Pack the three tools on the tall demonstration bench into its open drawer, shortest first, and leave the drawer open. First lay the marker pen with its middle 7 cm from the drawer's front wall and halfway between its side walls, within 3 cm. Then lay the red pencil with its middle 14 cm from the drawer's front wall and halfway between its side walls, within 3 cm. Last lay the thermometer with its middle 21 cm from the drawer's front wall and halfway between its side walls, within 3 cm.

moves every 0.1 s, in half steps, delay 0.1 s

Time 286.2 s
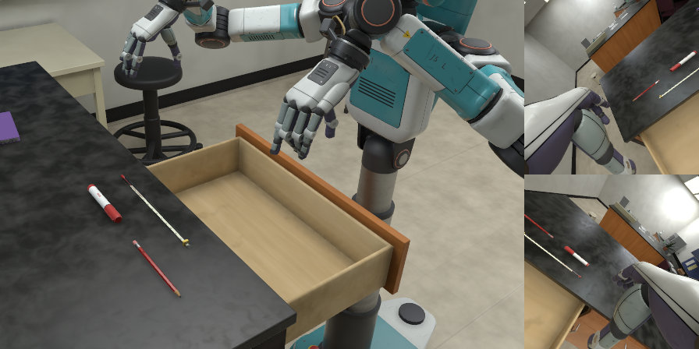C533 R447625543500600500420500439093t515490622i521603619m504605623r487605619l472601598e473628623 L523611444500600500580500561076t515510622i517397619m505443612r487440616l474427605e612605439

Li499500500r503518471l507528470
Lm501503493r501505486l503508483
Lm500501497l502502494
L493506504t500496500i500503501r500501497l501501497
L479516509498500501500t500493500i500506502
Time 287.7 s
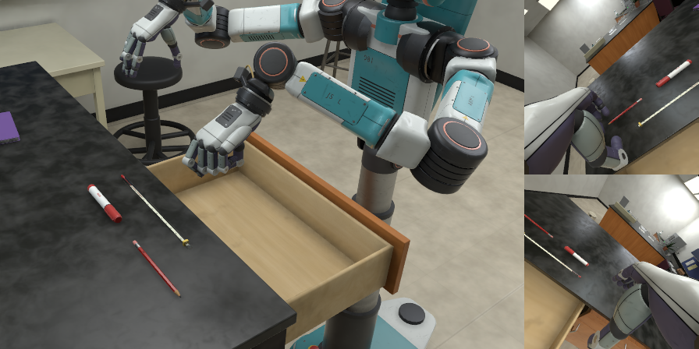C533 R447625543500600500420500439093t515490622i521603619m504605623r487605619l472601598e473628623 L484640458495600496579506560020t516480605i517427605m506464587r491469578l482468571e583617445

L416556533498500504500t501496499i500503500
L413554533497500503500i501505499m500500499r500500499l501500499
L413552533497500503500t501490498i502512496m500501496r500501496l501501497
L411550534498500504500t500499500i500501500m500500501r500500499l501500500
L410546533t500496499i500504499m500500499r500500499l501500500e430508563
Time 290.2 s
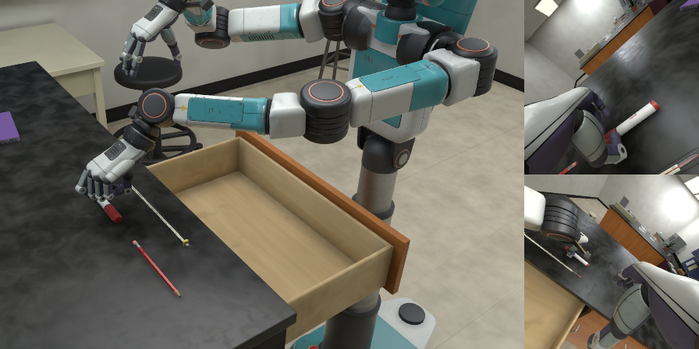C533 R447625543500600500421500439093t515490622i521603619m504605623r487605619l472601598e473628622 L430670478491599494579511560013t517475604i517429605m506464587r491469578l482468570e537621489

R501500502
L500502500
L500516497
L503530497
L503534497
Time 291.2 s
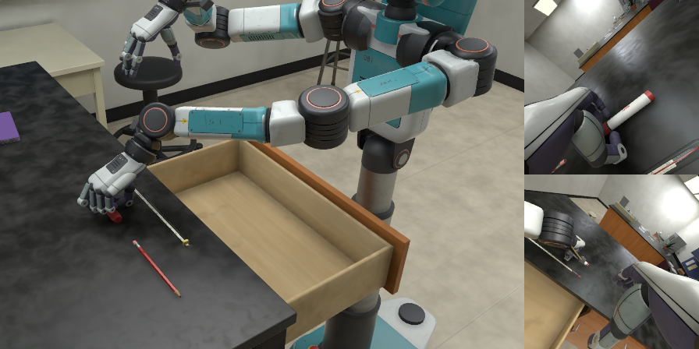C533 R446625543500600500420500439093t515490622i521603619m504605623r487605619l472601598e473628623 L430677477491599494579511560013t517475604i517429605m506464587r491469578l482468570e537625491

L504502502t500495500i500505500
L501502502
R500498500 Li501505499
R499500498 Lt500498500i501505499
Li501505499
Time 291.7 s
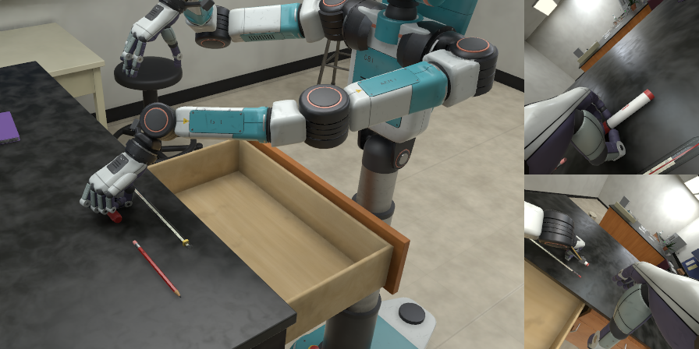C533 R447625543500600500420500439093t515490622i521603619m504605623r487605619l472601598e474628623 L431677477492599494579510560007t517471604i518435605m506464587r491469578l482468570e537625491

Lt501497500i501505499
Lt500497500i500505499
Lt500496500i500505499
Lt500500499i500501499r500500499
Lt501497498i501503498m500501497r500501497l501500498
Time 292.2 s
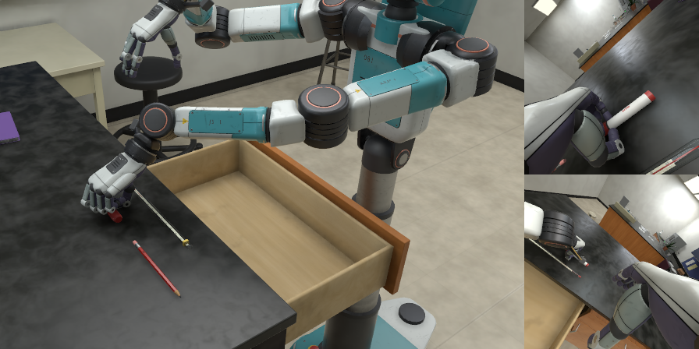C533 R447625543500600500420500439093t515490622i521603619m504605623r487605619l472601598e473628623 L430678477492599494579510560002t517469604i519440604m506464587r491469578l482468570e537625491

Lt501495497i501505496m500502496r500501496l502501496
L503498500m500502496r500501496
R501498502 L503488500t500494498i501507497m500502496r500501496l502501496
L502478499t500495498m500502496r500501496l501501496
L500466500m500501496r500501496
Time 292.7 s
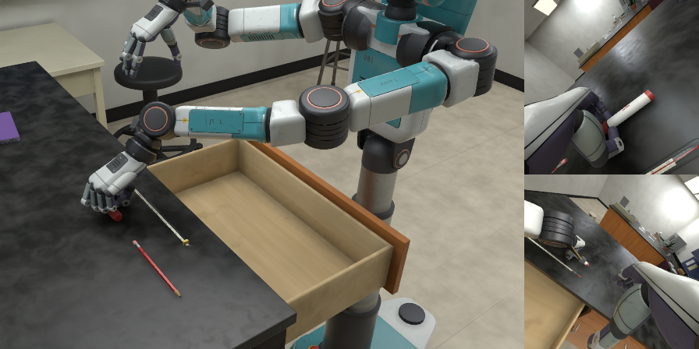C533 R447625543500600500421500439093t515490622i521603619m504605623r487605619l472601598e473628623 L431676477492599494579510560000t518466604i519440604m506466582r492470574l483469565e537624490

L500462500m500501496r500501496l501501496
L500462500m500501496r500501496l501500496
L501468502m500501496r500501496
L503480500m500501496r500501496l501500497
Lm500501496r500501496l500500498
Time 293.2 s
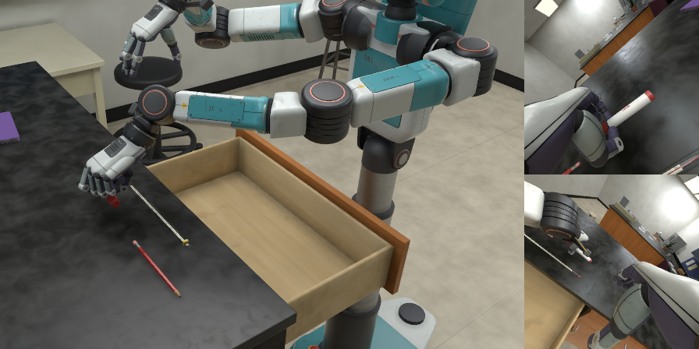C533 R447625543500600500421500439093t515490622i521603619m504605623r487605619l472601598e473628623 L431668477492599494579511560000t518466604i519440605m507468576r492472569l484470560e537620489

L500498500
Lm500500497r500500497l500499499
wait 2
Lm500499498r500499498
L500500503
hold
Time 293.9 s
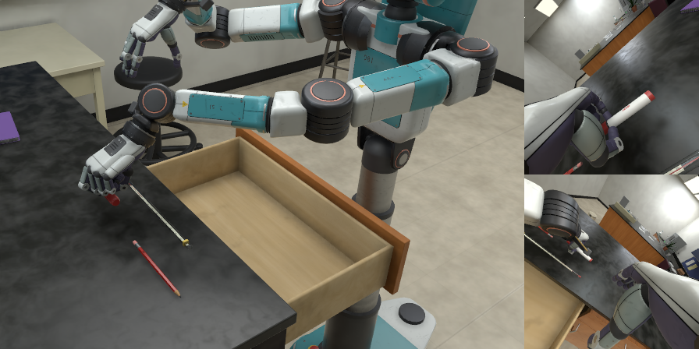C533 R447625543500600500420500439093t515490622i521603619m504605623r487605619l472601598e473628623 L431667477492599494579511560000t518466604i518440605m507468571r492472565l483469557e537620488

hold
hold
L518498506502500499500
L536496515502500496500e524498454
L562496522505500493500e536496434
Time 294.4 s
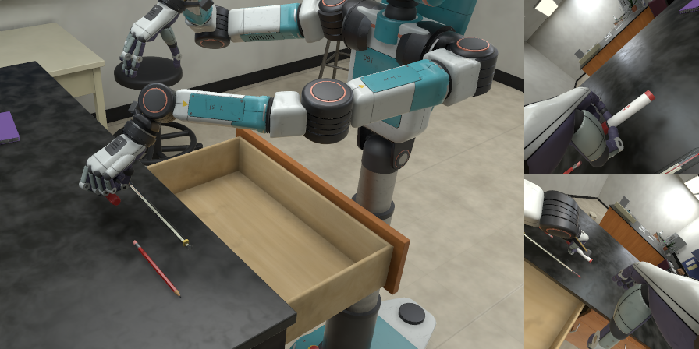C533 R447625543500600500420500439093t515490622i521603619m504605623r487605619l472601598e473628623 L431667478492599494579510560000t518466604i518440605m507467570r492471564l483469557e538620487

L582498531508500491500
L595498536508502488500
L597498539508502488500
L597500539508500488500
L599502538510500487500e546504455
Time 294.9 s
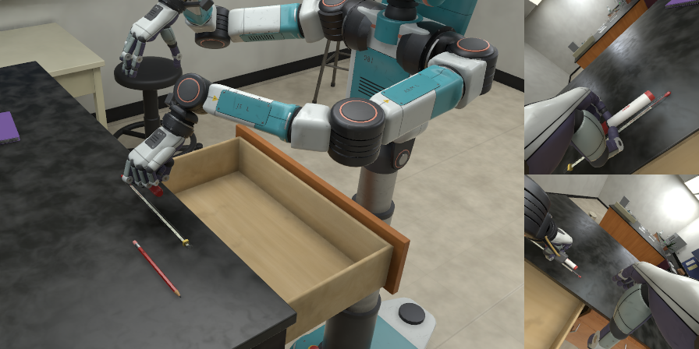C533 R447625543500600500421500439093t515490622i521603619m504605623r487605619l472601598e473628623 L453667487499600500580501560000t518466604i518440605m507467570r492471564l483469557e550621469

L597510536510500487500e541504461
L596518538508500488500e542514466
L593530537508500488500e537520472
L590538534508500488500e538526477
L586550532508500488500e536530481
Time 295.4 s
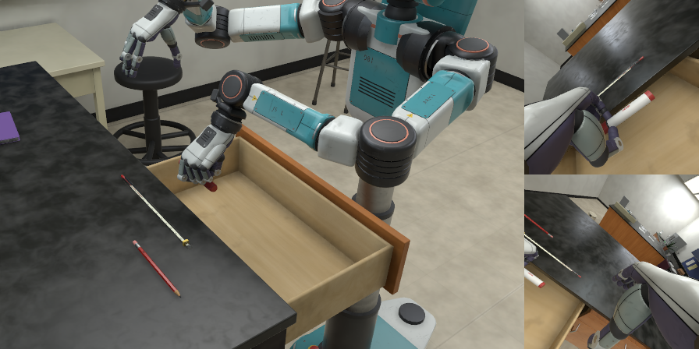C533 R447625543500600500420500439093t515490622i521603619m504605623r487605619l472601598e473628623 L480671497509599507579489560000t518466604i518440605m507467570r492471564l483469557e562624458

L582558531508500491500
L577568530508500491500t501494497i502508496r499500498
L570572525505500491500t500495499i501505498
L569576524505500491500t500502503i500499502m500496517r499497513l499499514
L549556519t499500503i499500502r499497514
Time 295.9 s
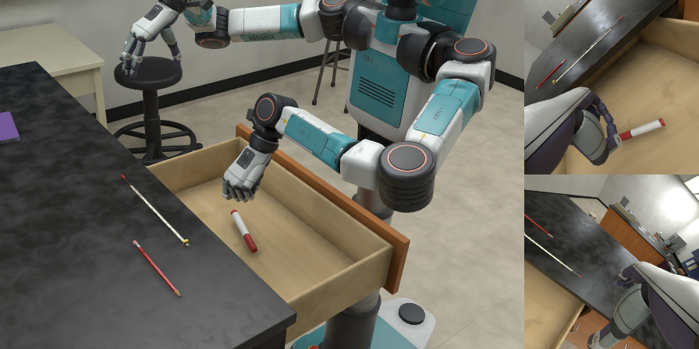C533 R447625543500600500421500439093t515490622i521603619m504605623r487605619l472601598e473628623 L502688505517598513578478559000t518461601i520448601m507467570r492471564l483469556e572635454

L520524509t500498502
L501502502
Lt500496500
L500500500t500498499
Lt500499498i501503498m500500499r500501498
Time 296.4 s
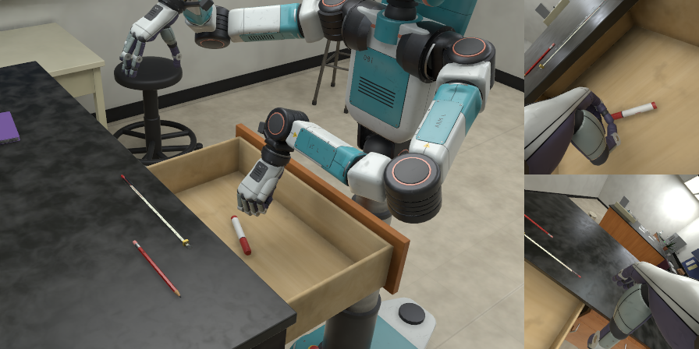C533 R446625543500600500420500439093t515490622i521603619m504605623r487605619l472601598e473628623 L508695507520597515577476558000t518460605i520447603m507464586r491468579l482468570e575639454

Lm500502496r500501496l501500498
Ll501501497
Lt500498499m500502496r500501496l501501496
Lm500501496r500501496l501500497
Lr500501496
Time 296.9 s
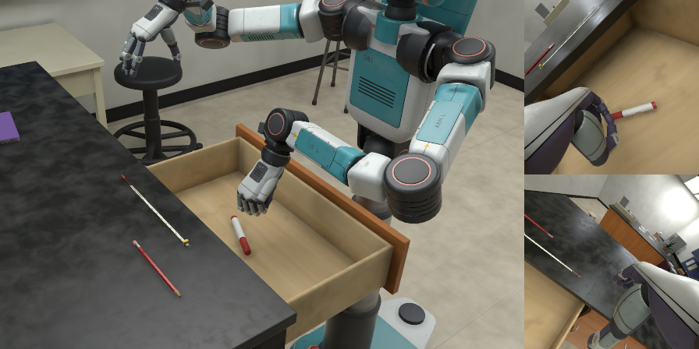C533 R447625543500600500421500439093t515490622i521603619m504605623r487605619l472601598e473628623 L508695507520597515577475558000t517460604i520448602m507465583r491469575l482469567e575640454

L501498502m500501497r500501496l501500498
Lr500501496
L500498500500502500500t500499499i500500499m500500499r500500498l501500500
L500500500498506501500t500504500i499494501m500499502r500500501l500499502
L498504501500510503500t499510502i498486503m500498506r500499503l500500502
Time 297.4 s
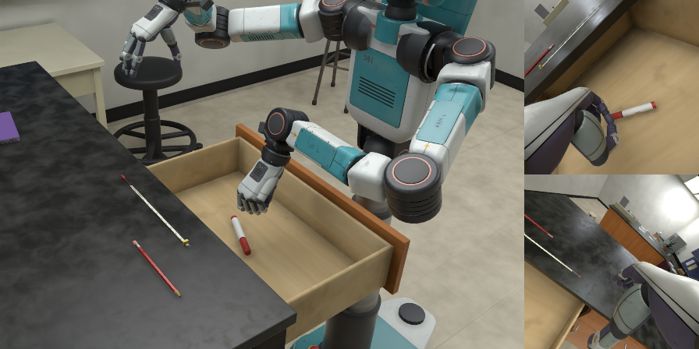C533 R447625543500600500420500439093t515490622i521603619m504605623r487605619l472601598e473628623 L508695507520597514578476558000t517460604i520448602m507466579r491470572l483469563e575639454

L496510501500516503500t499514501i497483503m499498508r500499503l500500502
L487520500498520504500t500510500r500499503l500499502
L477534501497524505500t500507501r500499503l500499502
L473544502497526505500t501503499m500499501r500499503l500499502
L470546501498526504500l500499504
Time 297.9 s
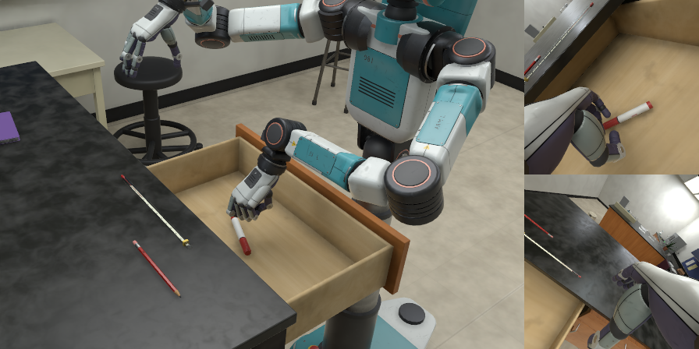C533 R447625543500600500420500439093t515490622i521603619m504605623r487605619l472601598e473628623 L505700508519598510587479545011t517473604i517430605m506464587r491469576l482468566e576641454

L473540502498524504500t500501499
L483528501498516504500
L491518502500510503500
L496506501l500500501
hold
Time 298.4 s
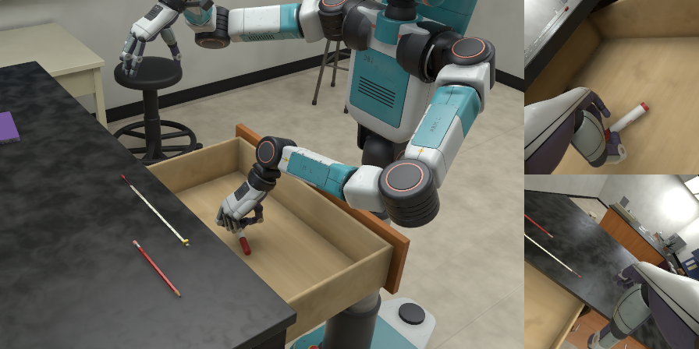C533 R447625543500600500420500439093t515490622i521603619m504605623r487605619l472601598e473628623 L499710508517598505594482528013t517475604i517430605m506464587r491468578l482467570e575644456

L500500500
L500500500
hold
hold
L500514500e498500501
L500528500
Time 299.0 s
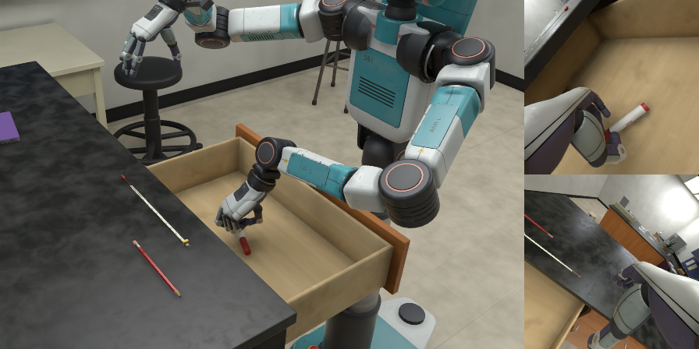C533 R447625543500600500420500439093t515490622i521603619m504605623r487605619l472601598e473628623 L499710508517598505594482528013t517475604i517430605m506464587r491468578l482468570e575644456

L500534500
L501534502
L501520502
hold
hold
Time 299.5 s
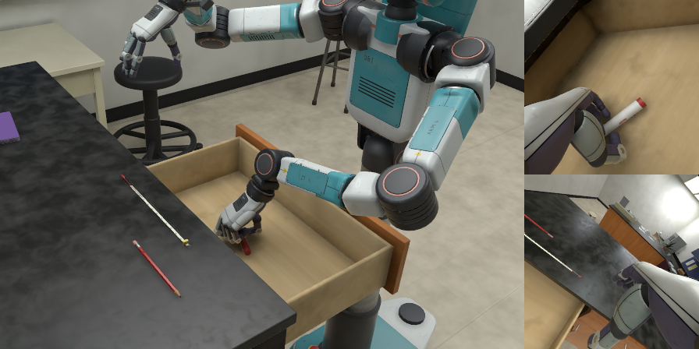C533 R447625543500600500420500439093t515490622i521603619m504605623r487605619l472601598e473628623 L498717508517598505594483528013t517475604i517431604m506464587r491468578l482468570e575647458

Lt500498500i500500501
Lt500495500i500503501
hold
Lt500496500i500504500
Li500504500
Lt500498500i500504500
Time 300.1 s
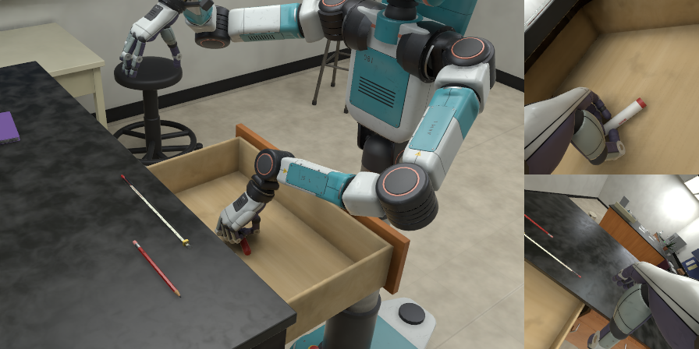C533 R447625543500600500420500439093t515490622i521603619m504605623r487605619l472601598e473628623 L498717508516598505594483528006t517470604i518435604m506464587r491468578l482468570e575647458

Lt500498500i500504500
Lt500497500i500504500
Lt500497500i500504500
Lt500501500i500501500
Lt501498498i501503498m500501498r500501498l501500499
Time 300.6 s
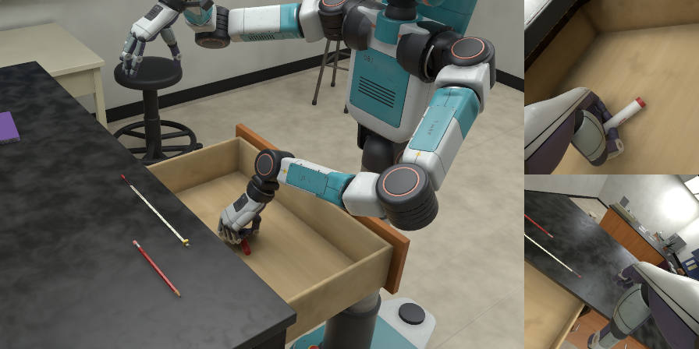C533 R447625543500600500420500439093t515490622i521603619m504605623r487605619l472601598e473628623 L499717508517598505594482528001t517468604i518439604m506464587r491468578l482468570e575647458

Lt501495497i501505497m500502496r500501496l501501496
Lm500502496l502501496
L500490500t500494498i501507497m500502496r500501496l502501496
L500480500m500502496r500501496l502500496
L500468500m500502496r500501496l501501496
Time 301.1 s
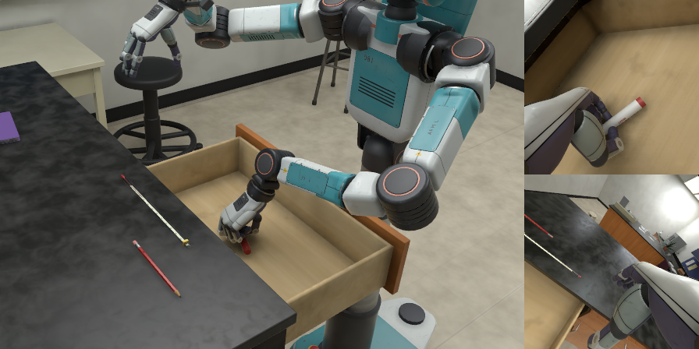C533 R447625543500600500420500439093t515490622i521603619m504605623r487605619l472601598e473628623 L499716508517598505594482528000t518466604i519440604m506466582r492469575l483469565e575647458

L500462500m501501496r500501496l501501496
L500460500m501501496r500501496l500501496
L501466502m500501496r500501496e495478491
L500480500m500501496r500501496l500500498
Lm500501496r500501496l500499498
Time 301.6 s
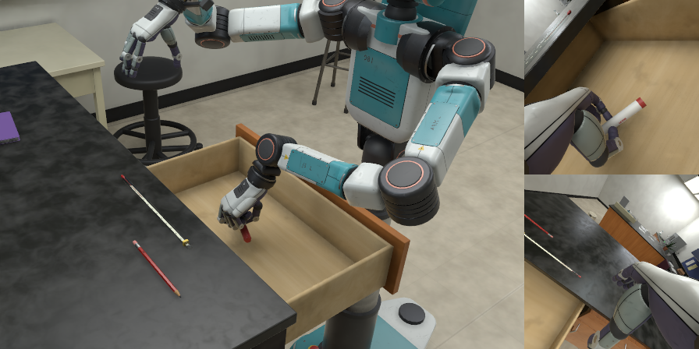C533 R447625543500600500420500439093t515490622i521603619m504605623r487605619l472601598e473628623 L499707508517598505594483528000t517466604i519440604m507468576r492471569l483470559e574642456

hold
L501498502m500500497r500500496l500499498
L504498502
L512498505502496499500
L523500509502490496500m500499498r500499497
L541500515502482493500
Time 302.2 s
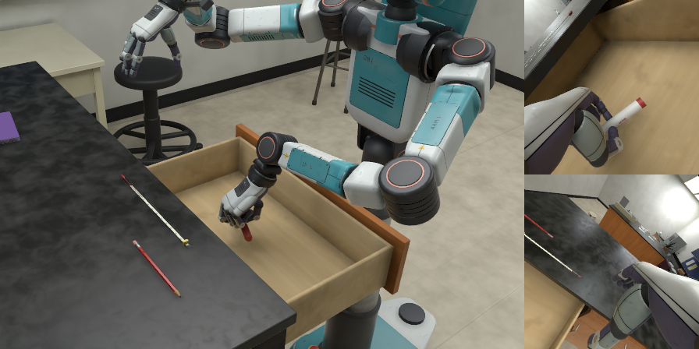C533 R447625543500600500420500439093t515490622i521603619m504605623r487605619l472601598e473628623 L500707508517598506594482529000t517466604i519440605m507468572r492472565l483469556e575642456

L556500521504474492500
L566502526505470491500
L567504525505470488500
L558512520504472489500e509518505
L543522514504476492500
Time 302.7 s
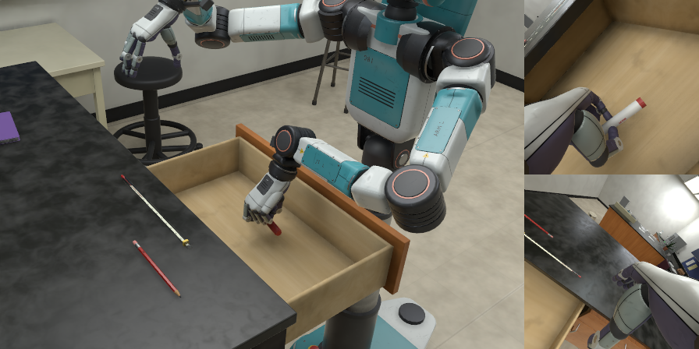C533 R447625543500600500421500439093t515490622i521603619m504605623r487605619l472601598e473628623 L515707514523596514583473549000t517466604i519440605m507467570r492471564l483469556e578647456

L523530509
L509532505500496497500
L505528503
L507524505t500496498i501506497r500500499
L504514505t500499499i500502499r500500499
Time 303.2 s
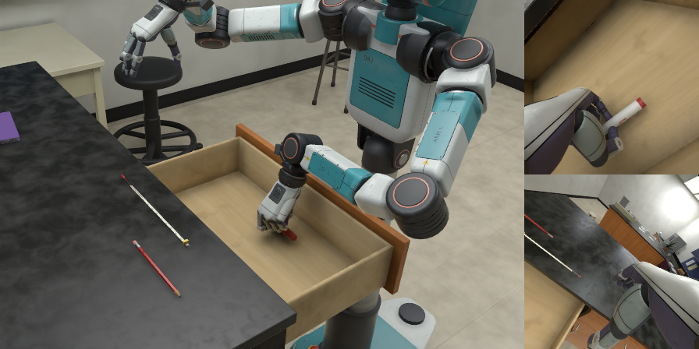C533 R447625543500600500421500439093t515490622i521603619m504605623r487605619l472601598e473628623 L521715517525595519575469558000t517466604i519440605m507467570r492471564l483469556e580652458

L501504502t500501500i500499500r499500500
Lr499500500
Lt500501500i500499500r500500499
Lt500501500r500500499
Lt500504501i499497500m500500501r500500501l500500501
